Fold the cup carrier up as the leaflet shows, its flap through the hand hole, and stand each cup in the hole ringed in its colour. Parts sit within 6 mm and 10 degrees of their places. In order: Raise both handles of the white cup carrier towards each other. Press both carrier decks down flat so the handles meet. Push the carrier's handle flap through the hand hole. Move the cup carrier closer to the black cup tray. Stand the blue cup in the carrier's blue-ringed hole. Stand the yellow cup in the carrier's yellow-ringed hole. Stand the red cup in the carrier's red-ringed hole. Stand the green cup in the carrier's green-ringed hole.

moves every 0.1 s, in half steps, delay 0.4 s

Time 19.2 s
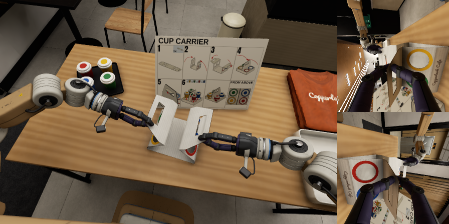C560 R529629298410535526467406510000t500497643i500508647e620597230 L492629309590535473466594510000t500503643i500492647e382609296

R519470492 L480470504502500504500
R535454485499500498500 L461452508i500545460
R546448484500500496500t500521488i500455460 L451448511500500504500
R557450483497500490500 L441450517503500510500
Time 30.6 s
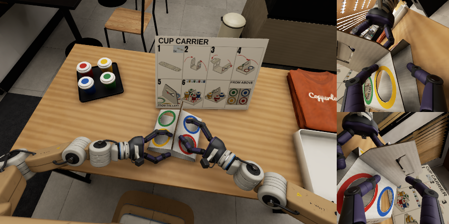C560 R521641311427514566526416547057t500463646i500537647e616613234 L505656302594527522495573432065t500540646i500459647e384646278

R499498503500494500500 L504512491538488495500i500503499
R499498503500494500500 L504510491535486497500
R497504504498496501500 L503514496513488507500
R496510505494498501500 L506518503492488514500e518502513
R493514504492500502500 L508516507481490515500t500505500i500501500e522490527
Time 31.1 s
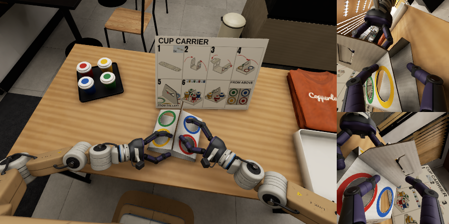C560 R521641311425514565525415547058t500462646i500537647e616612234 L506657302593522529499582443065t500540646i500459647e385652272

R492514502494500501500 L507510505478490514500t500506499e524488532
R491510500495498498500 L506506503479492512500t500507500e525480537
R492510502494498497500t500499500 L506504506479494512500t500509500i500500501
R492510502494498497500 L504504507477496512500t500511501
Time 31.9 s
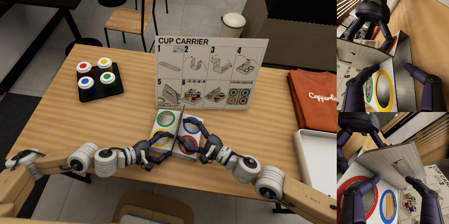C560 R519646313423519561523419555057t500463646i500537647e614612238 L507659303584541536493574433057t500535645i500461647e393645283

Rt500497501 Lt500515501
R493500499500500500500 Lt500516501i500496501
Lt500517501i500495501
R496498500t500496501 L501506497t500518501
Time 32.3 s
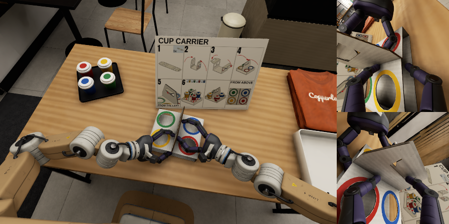C560 R518649314422523559521421558056t500464645i500537647e613612239 L508660305579554531488562422056t500536645i500463646e399637292

Rt500495501 Li500494501
Lt500519500i500494501
R493500499t500495501 L501508497497502504500t500519500i500494501
R493504499498500501500 L499508498492500502500t500520500i500494501
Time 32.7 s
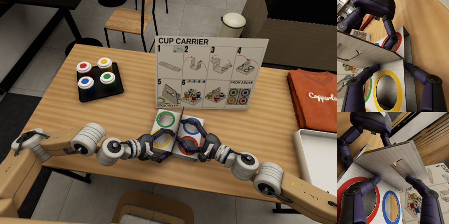C560 R518649314422523558520422559056t500464646i500537647e613612239 L508660305578555531488561421058t500537646i500462646e400636292

R491504500t500495501i500499500 L499510498490500503500t500521500i500494501
R493502499 Li500495500
Lt500521500
Rt500495500 Lt500522499
Li500497500
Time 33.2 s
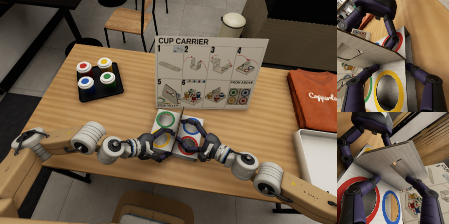C560 R518650314422524558520422559057t500463646i500537647e613612240 L508660305578556529489557419062t500538646i500459647e400635293

Li500498500
hold
R495498498500498500500
R492498502497490499500 L501508493502504504500i500499500
R490498503492484498500 L501508493502506504500
R489498504492484498500i500501500
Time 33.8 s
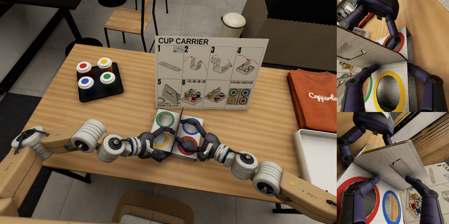C560 R518650314422524558520422559057t500463646i500536647e613612240 L508660306577557528489556418064t500539645i500458647e400635293

R486496503494482497500 L502508492501506506500i500500501
R486496503496478497500 L502508492501508506500
R485498501500480500500t500495501i500501500 L502510492t500514500i500500501
R488498502 Lt500499501i500507500
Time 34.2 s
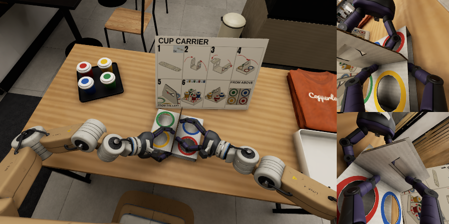C560 R517650315418528549513425564057t500463646i500536647e612610242 L508660306577557528488556418064t500539645i500459646e400635293

R488498500501496502500 Lt500492500i500514499
Rt500497501i500502500 Lt500489499i500519498
Lt500493499i500516498
Lt500497500i500510499
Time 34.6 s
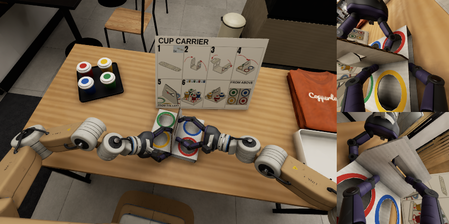C560 R517650315413530538504426567058t500461646i500536646e610608245 L508660305577558526487555418065t500540645i500459646e401634294

Rt500502500i500497500 Lt500510501i500494501
Rt500508499i500490499 L505500493501504502500i500492502
Rt500514498i500482497 Lt500511502i500491502
Rt500503500i500503501 Lt500512502i500491502
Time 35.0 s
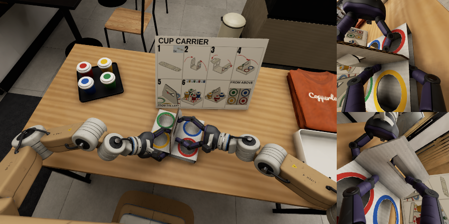C560 R516650315412530537504426567060t500459646i500536646e610608245 L507661306577558527486556418048t500530644i500466645e401634294

Ri500505500 Lt500514502i500490502
R491496500501502502500i500507501 Lt500516502i500489502
Lt500517501i500488501
Ri500506501 Lt500519501i500487501
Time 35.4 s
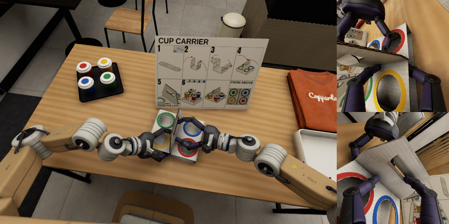C560 R516650315412530537503426567053t500463646i500533646e610608245 L507661305576559526485556419050t500532645i500465646e401634294

R491496500i500507501 Lt500520501i500486501
Lt500521501i500486501
Rt500500501i500508501 Lt500522501i500486501
Lt500523500
Ri500508501 Lt500524500
Rt500499501i500508501 L505504493t500525500
R494496501502504504500i500509501 L502500492503502501500t500525500
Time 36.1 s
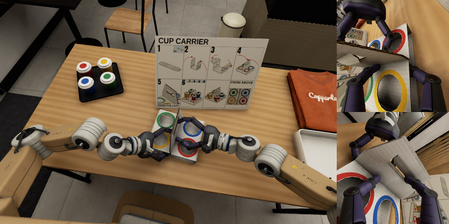C560 R516650315412530538504426567054t500463646i500534646e610608245 L507661306576559526485556418056t500534645i500461646e401634294

R499498498503508505500 L500492491508502498500t500526499
R503498496501510506500t500498500i500508500 L496488489510502497500t500524499
R506498494501510506500 L491488484511500496500i500497500
R509498495501510506500i500497500 L488494482t500514499i500501500
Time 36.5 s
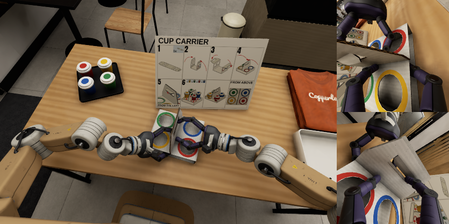C560 R516650315412529538505426567056t500464646i500536647e610608245 L507660306577558527486556418065t500538646i500456647e401633294

R505496497501506506500i500494500 L484498479504500500500t500508500i500507500
R502496499501504506500t500501500 L486500478t500504500i500509500
R501498497502504504500 L485498476t500496500i500508499
R500498496502504504500 L485496476503500501500t500494500
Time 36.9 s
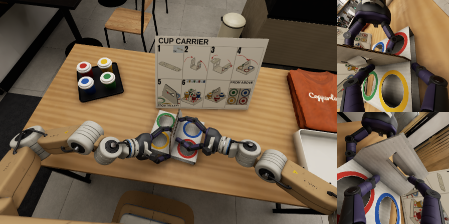C560 R518650314414526544512426567065t500462646i500543647e612610242 L506657303578554531488561422085t500552646i500450647e399635293

L485494476t500492500
R501498497502504504500 L485480481t500490500
R503500496502508508500 L486458487t500492500
R503500496503508510500 L488454495498506496500t500497500i500506499
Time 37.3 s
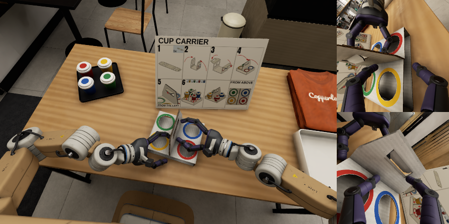C560 R519650314415522547517426566059t500462646i500538647e612612240 L503657299578554531488562423075t500551646i500459647e397635292

R501498497503506505500 L494466501496518489500i500498500
R499498498504504503500 L495476507497526481500t500503500i500495500
R498498496502504504500 L496478509498528476500t500502500
R498498496502504504500 L496478509498530476500t500504500i500494500
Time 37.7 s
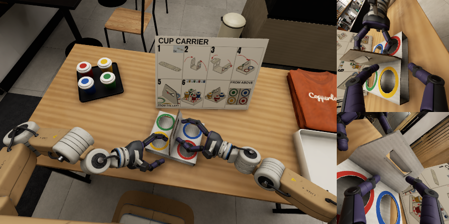C560 R519650314416517551523426564058t500463646i500538647e613615239 L500651296579553530487562423064t500542646i500461646e396628295

R498500496502502504500 L498478508498530476500
R499500498504502503500t500499499 L499482510495526478500t500504500i500496500
R499500498504504503500 L499488510486524483500t500502500
R499500498504504503500t500498500 L499490510481526486500t500503500i500496500
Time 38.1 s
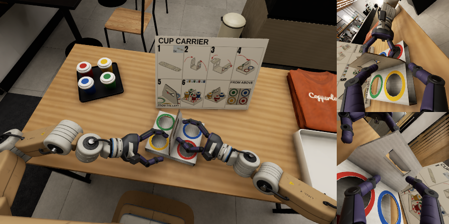C560 R519650314417515554527426562058t500463646i500538647e613617238 L500646298590541512481563424072t500545646i500456646e384634288

R498500496t500497500 L500492509479526486500
R496500497502502504500 L500492509477524487500t500503500i500496500
R496500497502504504500 L500492509478524489500
R496500497504504503500t500496501e496504505 L503492505484520491500
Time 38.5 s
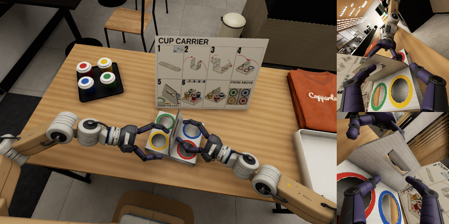C560 R519650313418512556529425560057t500464645i500538647e613618237 L500643300595529491475559423079t500548646i500453646e383634286

R498500496504502503500 L506496499491510496500
Rt500496501 L511498494
R498502496501502502500 L514498492
R496502497502504504500t500496500 L514498492i500500501
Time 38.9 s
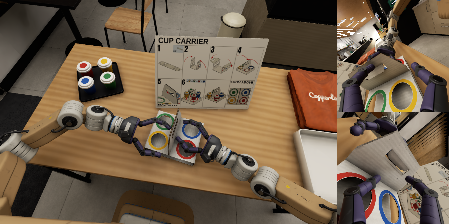C560 R519650313419510558532425558057t500464645i500538647e613619237 L500642302594518471466549420085t500551646i500449646e388634289

L514498492
R499502498503502501500 L515498494
R499502498504502503500 L515496494
R500500500498498501500 L509498495
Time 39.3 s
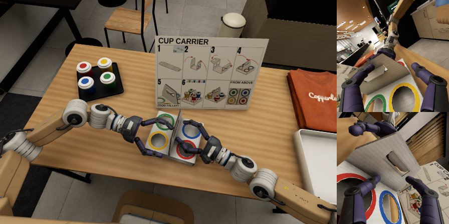C560 R519650313419508559534425557058t500463646i500538647e613620237 L502642301594517470466549420085t500551646i500449646e390634290

R501498502486488496500t500496501 L498498496
R505496504480480493500 L490498499
R507492505477480492500 L487496501
R504492498479482495500t500497500i500504500 L490498508506498499500
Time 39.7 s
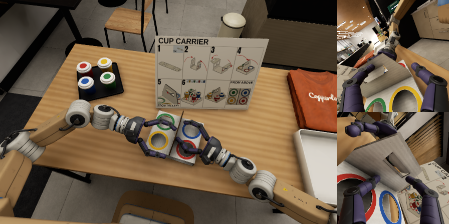C560 R519650313419507559535426557058t500463646i500538647e613620236 L505642300594517470466549420085t500551646i500449647e391635290

R498494483481486503500t500498499 L499500519518494495500
R491496471482492510500t500494499i500508499 L507502526523492492500e499496503
R491496466482492510500 L509502529526490493500
R489496467482492510500t500492500i500510500 L509502529526490493500
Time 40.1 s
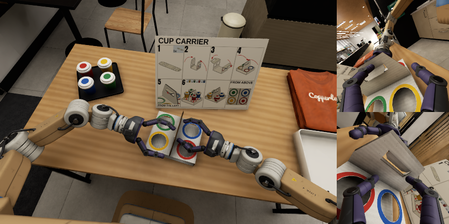C560 R520649314413519545523435572062t500459647i500538647e613613239 L503642301594517471466550420085t500551646i500449647e390634290

R490498469483492511500i500507500 L509504529526490493500
R489500476490492510500 L513506532527490492500
R488502491501492506500 L518510533529490491500
R489500501508494502500 L516510525525490491500
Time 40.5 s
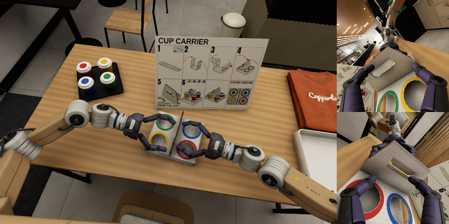C560 R518649307409518537522447582077t500452646i500546646e614613238 L505643308597517480474565429085t500551646i500449647e390634290

L508504511
R497498499
hold
hold
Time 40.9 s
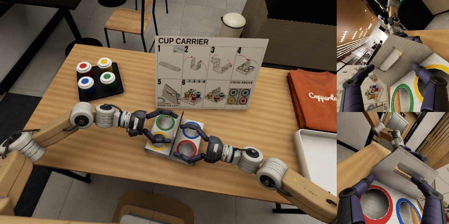C560 R516650305406514531520449584085t500449646i500551647e613615239 L508645315599513490483580442085t500551646i500449647e392636290

L499498498
hold
R494500497503496501500 L501500493
R483502493506488499500 L505502484499502498500
R477500495507480501500 L506504481498502496500
R479496500501472506500 L506502485
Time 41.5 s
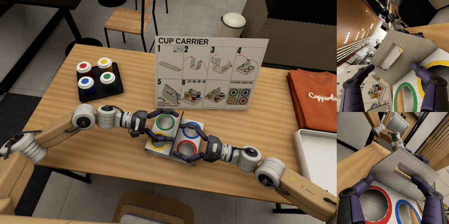C560 R516650305406514531520449583085t500449646i500551647e613615239 L509645316599513491484580443085t500551646i500449647e392637289

R480494502497468506500 L510500490i500501500
R480494504497470504500i500500502 Lt500503501i500503501
R480494502500478504500 Li500504501
R484496495498492505500 L507498492
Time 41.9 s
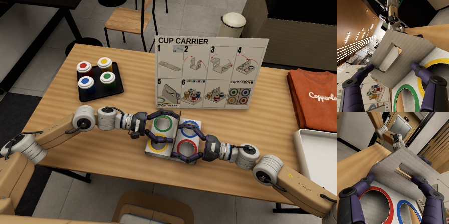C560 R514650304404512523513447584086t500449646i500551645e610616243 L508646314599511491486580442086t500550646i500447646e391638288

R487496489493498508500i500502503 L503494489497504504500t500503500i500504501
R488494491490496510500 L501486486491506505500t500503500
R490494494488494511500i500503502 L499480482486506503500i500504502
R494492497487496509500 L498476483483506502500
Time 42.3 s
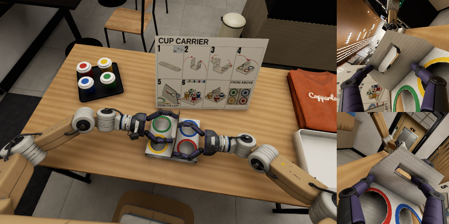C560 R513650305401508509504450586084t500448646i500549645e606618247 L508646314599511491486580442086t500550646i500447646e391639288

R495492496487496509500i500502500 L498476483481506503500t500499500
R495494496489496508500t500505500i500496499 L498474483480508504500
R495494496490498508500t500514500i500483499 L496474484480510504500t500498500i500499500
R498494496492498507500t500522499i500470497 L496474484480512504500
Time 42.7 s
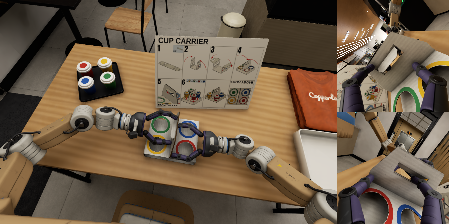C560 R512649304400501508507457590086t500448646i500551648e605622246 L507644312598512487483575436087t500554646i500451647e391637289

R500494496492498507500t500515499i500474497 L496474484480512504500i500498499
R500496496489498506500t500502500i500490499 L496474484478510505500i500498499
R499498498489500506500t500493501i500503500 L498480488478512505500
R499498498491500505500t500490501i500508500 L500484488479520507500
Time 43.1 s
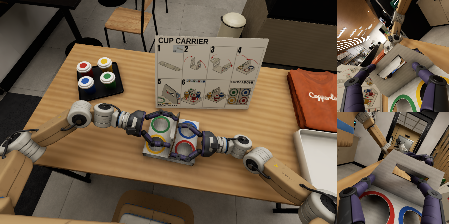C560 R512648303400496507508465593069t500457646i500543647e604624246 L506639309597512480477564427084t500552646i500451648e392635291

R500498496494500506500t500490500i500510500 L504486486477524508500
R501498497492500507500t500493500i500510500 L507486487477526508500
R499496498492498507500t500494500i500512500 L507488487480526509500
R498494496494498506500t500493500i500514500 L504488486480526509500
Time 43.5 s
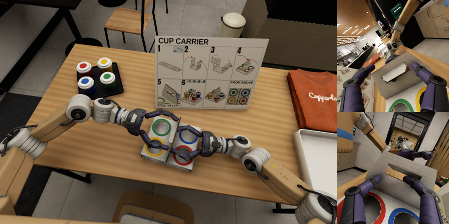C560 R512647303401492506508471595054t500462646i500533647e603627246 L506635306594512469467551420086t500552646i500449647e395631294

R498494496496498505500i500513499 L503494489483520507500
R499492498i500510499 L501504493
R497490499500498500500 L500510496
R496490497500496500500 L498514496
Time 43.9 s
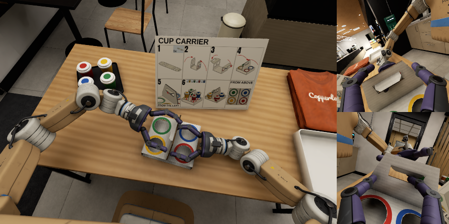C560 R512647303401488505508476597076t500453646i500545647e602629246 L507632303586511450449535421086t500552646i500449647e405624299

R497488499500494500500i500501500 L498514496
R497484499500494500500i500499500 L498514496
R496478500i500498500 L499514498
R496476500503496501500i500497501 L498516496
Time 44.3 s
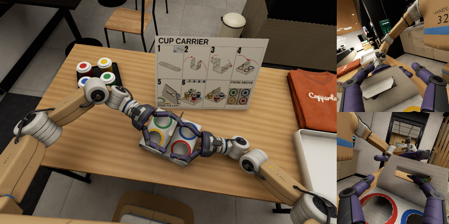C560 R511646303401486504507478597091t500448646i500556646e602629246 L507634302582509444444529423086t500552646i500449647e408623300

R497478499i500496501 L498518496i500503500
hold
R498486496i500495501 Li500505501
R498486496508500502500i500495501 Li500506501
